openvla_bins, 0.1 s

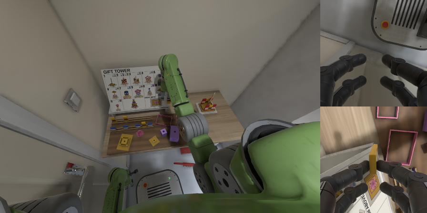R 39 -69 717, 0 54 84, -12 84 -53, 4, tips 18 -10 147, 18 10 147, -18 16 147, -18 -17 146. L -225 518 763, 0 60 80, 43 73 -54, 21, tips 18 18 146, 18 -18 147, -18 -18 147, -18 18 147. Base. Head -14 53. Camera 1600, 0 -60 -80

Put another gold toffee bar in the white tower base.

145 121 130 128 136 138 0 128 128 128 128 128 128 128 128 128 128 128 128 128 128 128 128 128 128 42 128 128 128 128 128 128 128 128 128 128 128 128 128 128 128 128 128
